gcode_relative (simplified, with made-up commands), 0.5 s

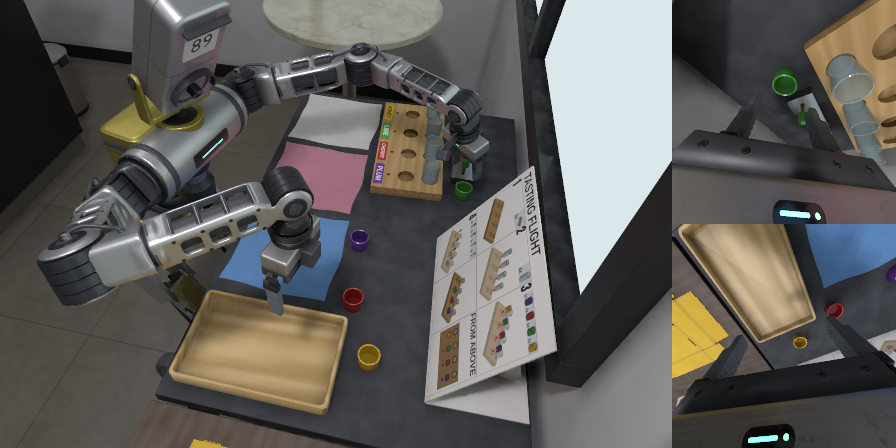R 430 -213 995, 0 0 -100, 0 100 0, 110. L 605 356 888, 16 26 -95, -85 53 0, 64. Base. Camera 697 -627 1665, -28 62 -73, 90 43 1

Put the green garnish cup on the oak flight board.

T2 G91 G1 X0.6 Y0.2 Z-31.3
